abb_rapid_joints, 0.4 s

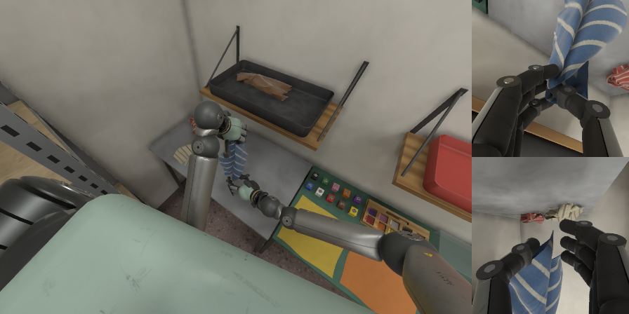R joints 46 18 -107 86 16 -16 -38, 468 179 112, 43 79 -44, -89 46 -3, 25, tips 0 -23 145, 23 20 147, 0 20 146, -23 20 147. L joints 7 -9 1 132 0 -105 -78, 534 192 341, 55 -13 -83, -18 94 -27, 0, tips 0 7 145, 23 1 145, 0 -10 148, -23 0 145. Torso joints 853. Base. Head 23 54. Camera 121 28 829, 53 22 -81, 39 -92 0
T_ROB_R: MoveAbsJ [46.2,18.0,-107.3,85.9,16.0,-15.8,-38.3], vmax, fine, tool0;
T_ROB_R: g_MoveTo 25.1;
T_ROB_R: Set_thumb [0.0,-22.6,144.8];
T_ROB_R: Set_index [23.0,20.0,146.6];
T_ROB_R: Set_middle [0.0,20.2,146.5];
T_ROB_R: Set_ring [-23.0,20.2,146.8];
T_ROB_L: MoveAbsJ [6.8,-9.1,1.4,131.7,0.5,-105.2,-78.1], vmax, fine, tool0;
T_ROB_L: g_MoveTo 0.0;
T_ROB_L: Set_thumb [0.0,7.4,144.7];
T_ROB_L: Set_index [23.0,0.7,145.1];
T_ROB_L: Set_middle [0.0,-10.0,148.4];
T_ROB_L: Set_ring [-23.0,-0.1,144.8];
Set_torso [852.6];
Set_base [0.0,0.0,0.0];
Set_head [22.8,54.4];

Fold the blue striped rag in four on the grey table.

T_ROB_R: g_MoveTo 10.8;
T_ROB_R: Set_thumb [0.0,-14.9,144.8];
T_ROB_R: Set_index [23.0,12.2,146.7];
T_ROB_R: Set_middle [0.0,12.4,146.5];
T_ROB_R: Set_ring [-23.0,12.4,146.8];
T_ROB_L: Set_thumb [0.0,-2.4,140.1];
T_ROB_L: Set_index [23.0,2.4,143.8];
T_ROB_L: Set_middle [0.0,1.1,143.8];
T_ROB_L: Set_ring [-23.0,0.5,143.9];
Set_base [-0.1,0.1,0.0];
Set_head [22.6,54.3];
